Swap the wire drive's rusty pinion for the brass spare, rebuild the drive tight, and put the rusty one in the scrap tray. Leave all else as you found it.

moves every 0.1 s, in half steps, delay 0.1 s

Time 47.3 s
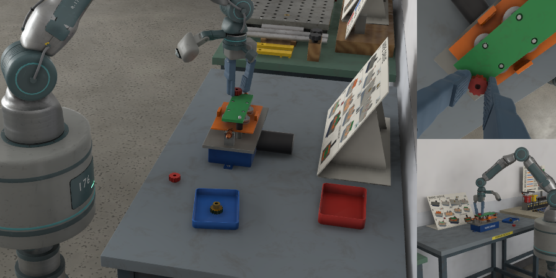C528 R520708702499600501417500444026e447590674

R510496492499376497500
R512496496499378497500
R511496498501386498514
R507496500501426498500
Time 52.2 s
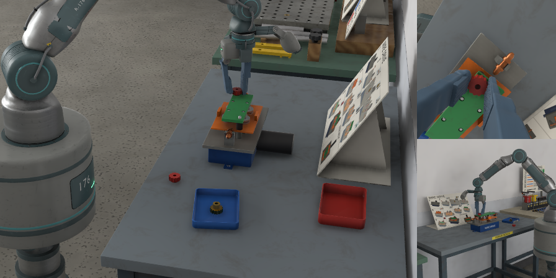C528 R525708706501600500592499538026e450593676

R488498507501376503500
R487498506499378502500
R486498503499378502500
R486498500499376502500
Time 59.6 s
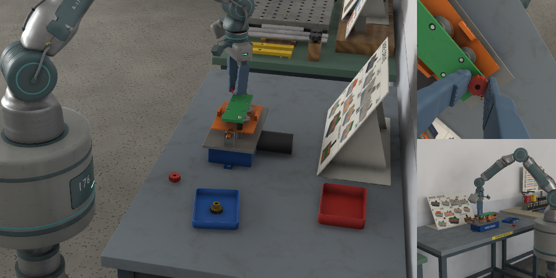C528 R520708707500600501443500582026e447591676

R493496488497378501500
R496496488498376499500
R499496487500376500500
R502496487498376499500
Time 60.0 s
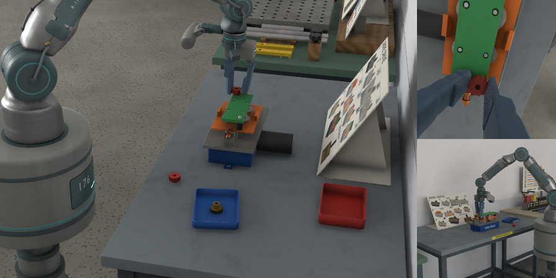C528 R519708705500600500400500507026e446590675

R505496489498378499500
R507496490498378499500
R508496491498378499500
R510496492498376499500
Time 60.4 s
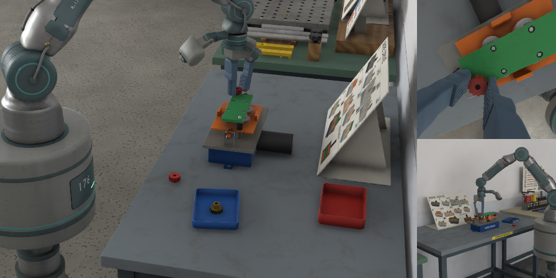C528 R520708702500600500431500427026e447590674

R512496496498376499500
R511496498500386500514
R507498500501428498500
R502498501499472497500
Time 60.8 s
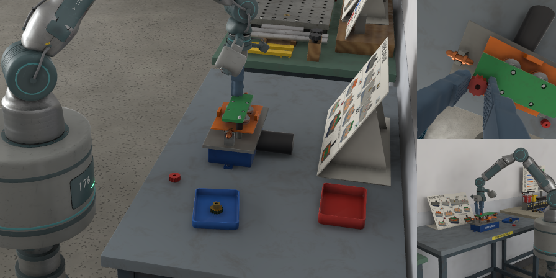C528 R523708701499600500511500401027e449591674

hold
hold
hold
R489496498501550498500
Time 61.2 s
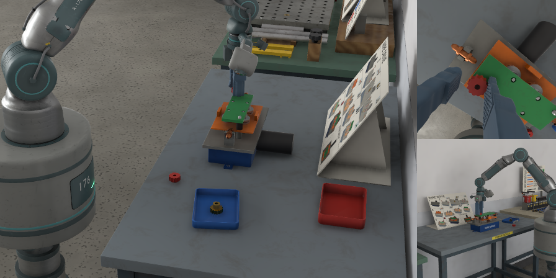C528 R523708701500600499513499401040e448591674

R483496496503600499500
R479498499503624499500
R482496502500626500500
R485496509500624500500
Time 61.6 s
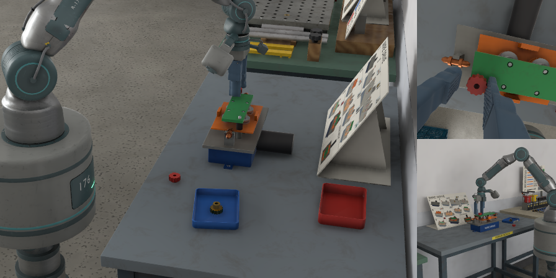C528 R520708701501600500449501414040e446589673

R489496514500624500500
R490498515502624501500
R495498516502624501500
R499498516502622501500
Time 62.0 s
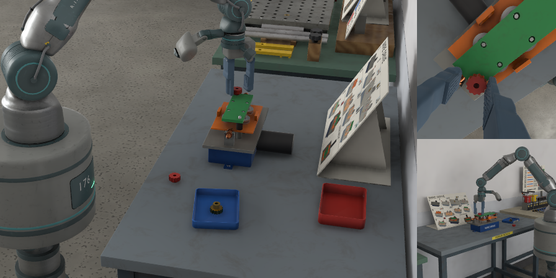C528 R518708704500600500401500487040e446589675

R501496517500622500500
R505496515501622498500
R508496513501624498500
R512498508501624498500
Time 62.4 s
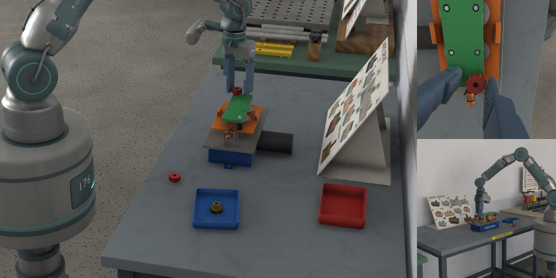C528 R520707708500600499427500568040e447591677

R513498506501622498500
R515498503501622498500
R516496498501622498500
R514498493501624498500
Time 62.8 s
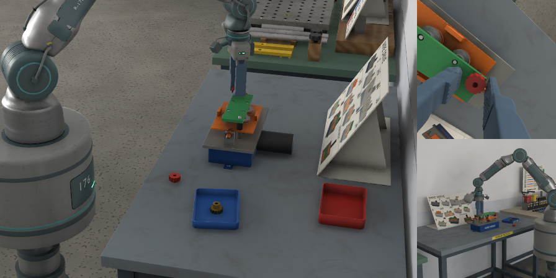C528 R523708709500600500518500598040e449593677

R513498492501624498500
R510498488501622498500
R509496487499622497500
R505496482499622497500
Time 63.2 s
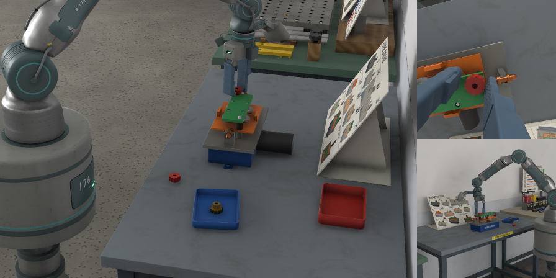C528 R526708707500600500582500557040e451594676

R502496482500622500500
R498496482500622500500
R493496481498624499500
R488496485498624499500
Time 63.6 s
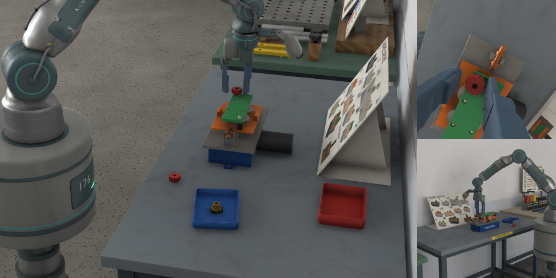C528 R527708704500600501596500473040e450593675

R482498491500614500460
R486498496500572500500
R492498497500528500500
R496498499499504502500
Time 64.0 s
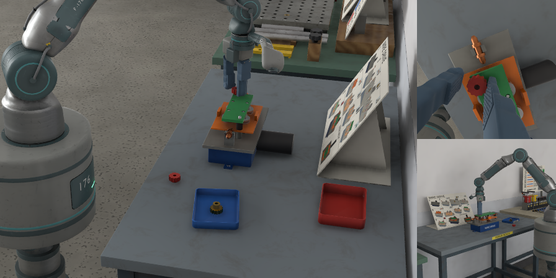C528 R525708702501600501559500419027e449592674

hold
hold
R501496503500450500500
R505496508500400500500
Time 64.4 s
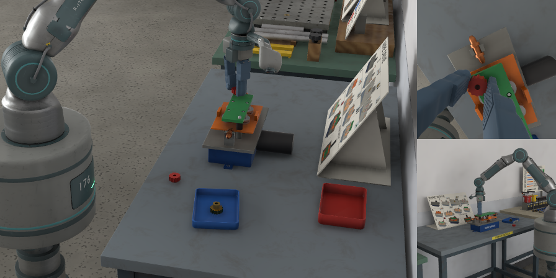C528 R525708702500600500568500426027e449592674

R504496512500376500500
R501496513502378501500
R498496513502378501500
R495496511502378501500
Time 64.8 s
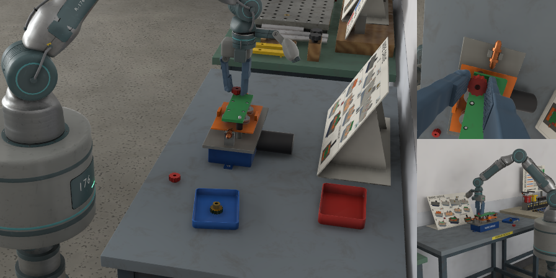C528 R526708705501600499600500506027e450593676

R493496510502376501500
R492496509502376501500
R488496507501378503500
R487496506499378502500
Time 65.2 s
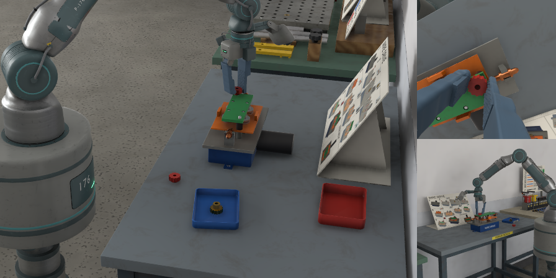C528 R525708707501600500567499575027e449593676

R486496503499376502500
R486496500499376502500
R488496497499378502500
R487496494499378502500
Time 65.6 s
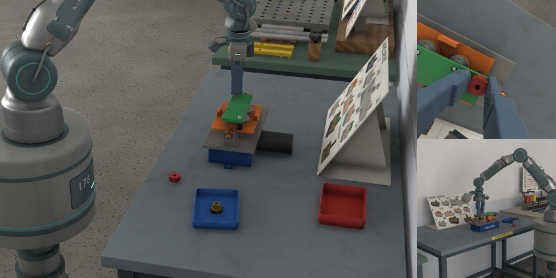C528 R522707708501600501484499599027e447591676

R489496491497376501500
R492496490497376501500
R493496488497378501500
R496496488498378499500
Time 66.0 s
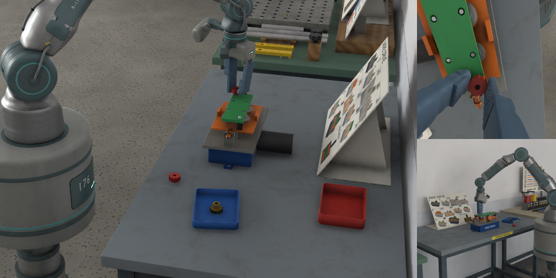C528 R519707706500600501408500540027e446590675

R499496487498376499500
R502496487498376499500
R505496489498376499500
R507496490498376499500
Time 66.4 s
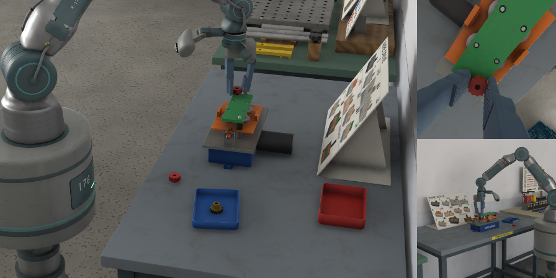C528 R519707703499600501407500464026e446590674

R508496491499378497500
R510496495499378497500
R511496498501378498500
R510496499501384498513
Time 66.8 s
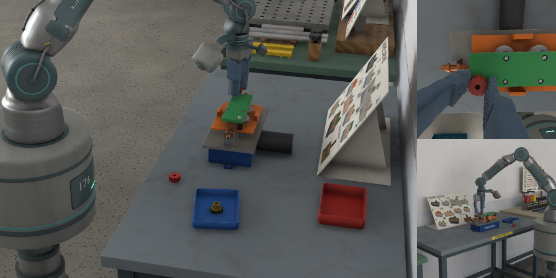C528 R522707701499600500469500405026e448591674

R506496502501426498500
R500498500501472498500
hold
R499498502
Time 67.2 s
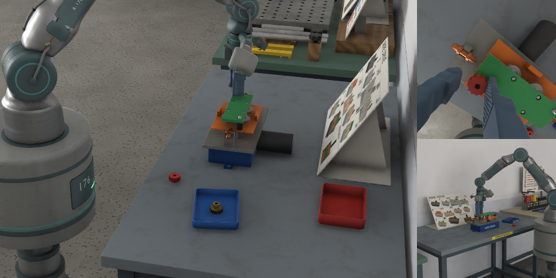C528 R523707701500600500513500401040e448591674

hold
hold
R491498499501550498500
R485498497501600498500
R481496500500624500500
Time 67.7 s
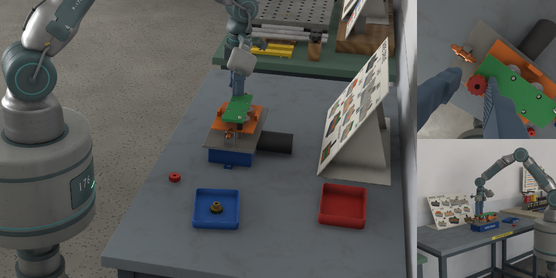C528 R522707701500600500491500400040e447590673

R481494504500626500500
R485496509500624500500
R487498513500624500500
R491498513502624501500
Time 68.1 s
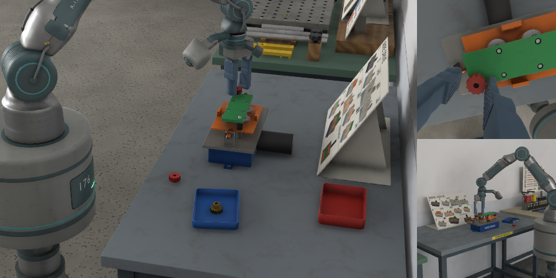C528 R519707702501600500416500445040e445589674

R495498516502624501500
R499498516502622501500
R501498517501622498500
R505496515501624498500
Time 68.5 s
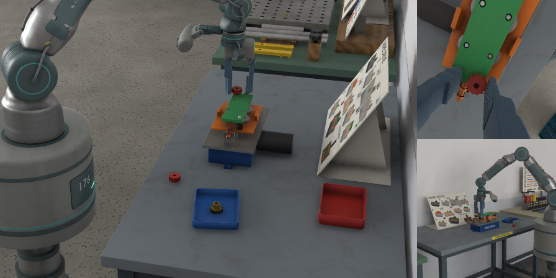C528 R519707706500600500405500530040e446590676

R508496513501624498500
R512496508503624499500
R514498504501622498500
R516496501501622498500
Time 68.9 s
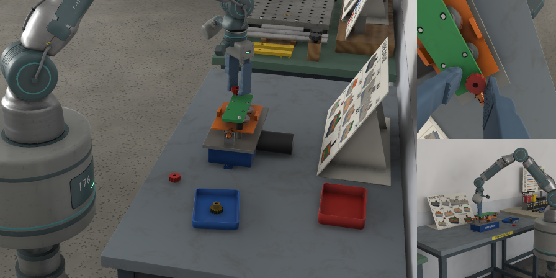C528 R522707708500600500475500597040e448592677

R514498500501622498500
R513498494501624498500
R513498492501624498500
R511496486501624498500
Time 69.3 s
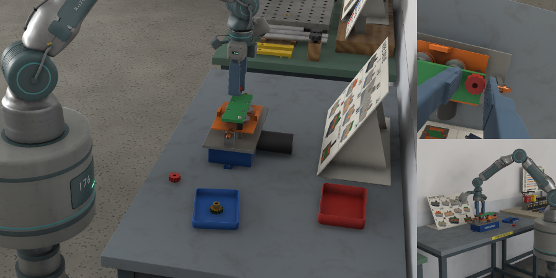C528 R525707708500600500550500587040e450593677

R508496484500622500500
R501496484500622500500
R495498485498614499460
R493496488498574499500
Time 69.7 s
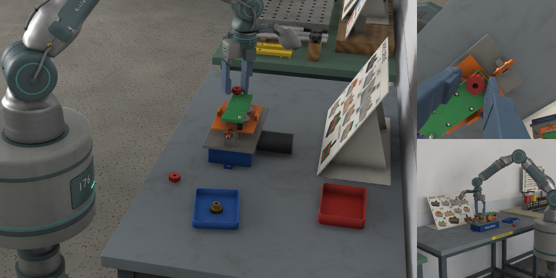C528 R526707705499600501600500507040e450593675

R494496494498528499500
R497498498
hold
R498498499500500500500
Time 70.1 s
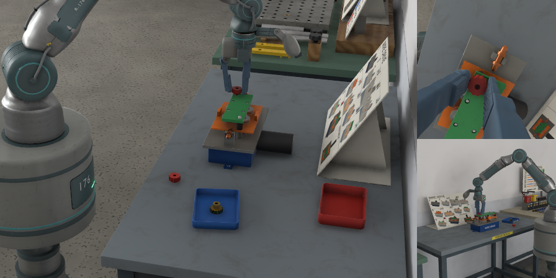C528 R526707704500600500600500494026e450593675

hold
hold
R498498503500450500500
R496498509500400500500
R493498510499376502500
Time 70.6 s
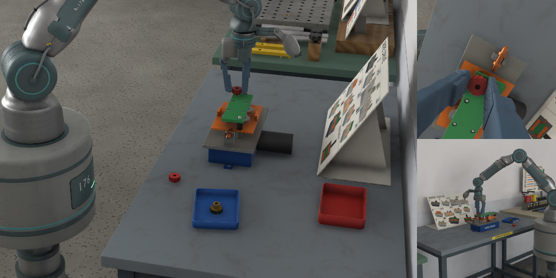C528 R526707705501600500599499516026e450593676

R491498511499376502500
R488498507501376503500
R487498506501374503500
R486498503499374502500
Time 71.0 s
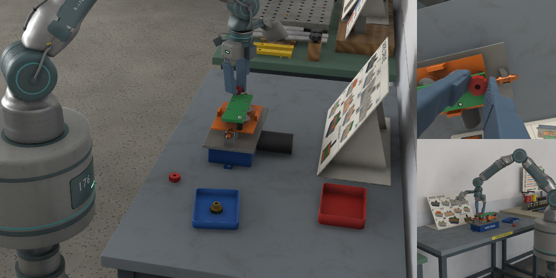C528 R524707707501600500550500587026e449592677

R486498500499376502500
R488498497499376502500
R487498494499374502500
R488498492500374500500
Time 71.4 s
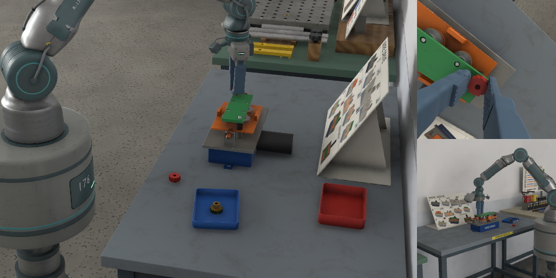C528 R521707708500600501464500593026e447591676

R490498489500376500500
R493498488498376499500
R494498487498376499500
R499498487498376499500
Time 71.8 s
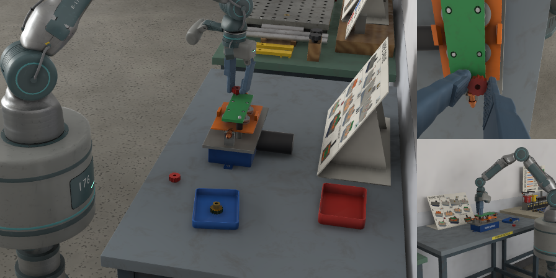C528 R519707705500600501405500531026e446590675

R502498487497374501500
R503498488498374499500
R505498489500376500500
R508498491500376500500
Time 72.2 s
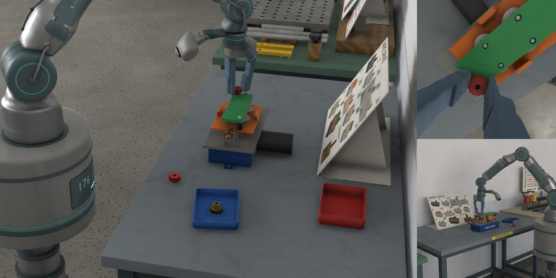C528 R520707703500600501417500445026e446590674

R510498492498376499500
R510496495499376497500
R511496498501384498500
R506492499501426498500
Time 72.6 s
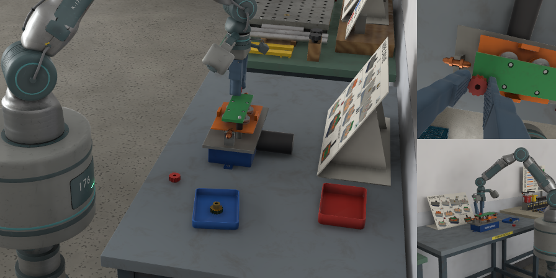C528 R522707701500600500490500400026e448591674

R500490500501472498500
hold
R497494498500500500500
hold
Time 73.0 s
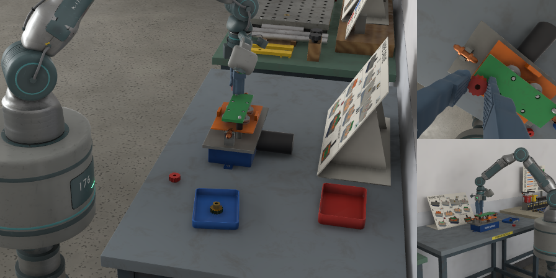C528 R523706701500600501512501401026e447590673

R498498499
R497496501
R492486512500510500500
R485480526500522500500
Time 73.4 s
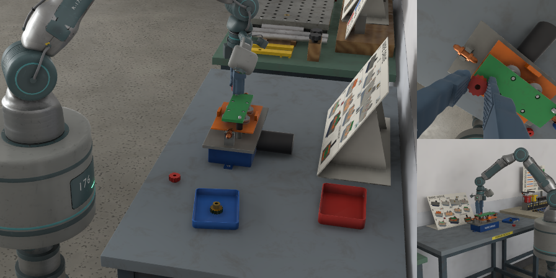C528 R523706702500600500512500401026e447590674

R473490552498540499500
R466508571500556500500
R462534580500562500500
R463554576502562501500
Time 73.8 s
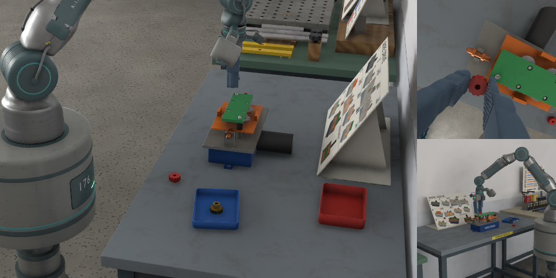C528 R518706713500600500480500402026e445591680

R465568573502560501500
R464570570503558499500
R466574566501552498500
R469578559501548498500
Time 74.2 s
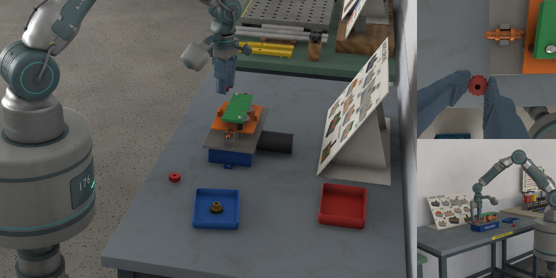C528 R511720729500600500441500419026e448598690

R476578549502540501500
R480574537502530501500
R488560523503518499500
R493544510503510499500
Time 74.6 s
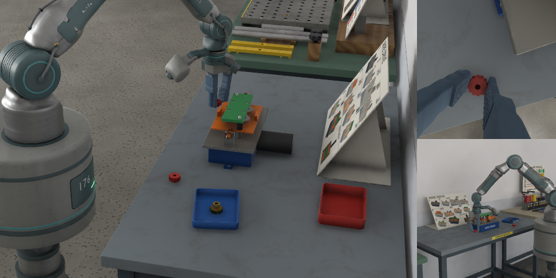C528 R506737738499600499422499438026e452606699

R496520502
hold
hold
R498502499498500499511
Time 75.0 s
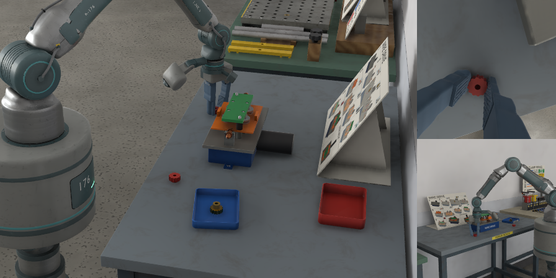C528 R506741739500600500420500440026e453608699

hold
hold
hold
hold
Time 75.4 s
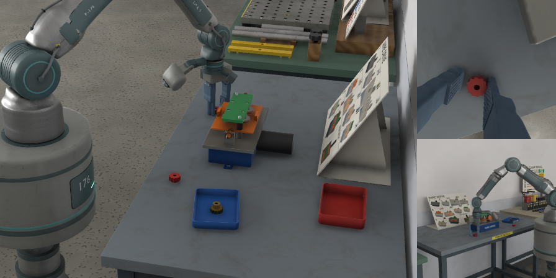C528 R506741739500600500420500440037e453608700

hold
R497488498
R493470496
R495446485500504500500
R500424471502512501500
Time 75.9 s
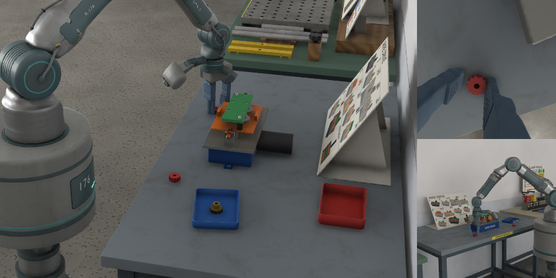C528 R506738739500600500420500440037e451605698

R505414456501520503500
R507412445501526503500
R508416436501530503529
R510418430499534504500
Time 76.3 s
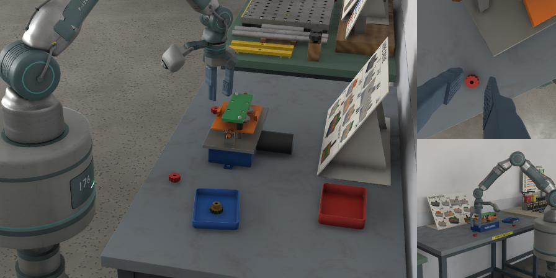C528 R507719728499600501410499455037e445594688

R511424424499536504500
R513434418499538504500
R513450411497542505500
R515472403497546505500
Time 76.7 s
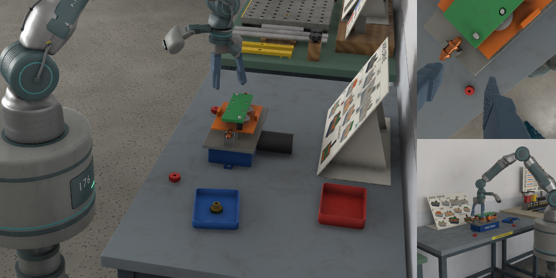C528 R510706713496600502403497478066e442588677

R517488401497548505500
R514496402498548506500
R511498417497540505500
R507500438498528503500
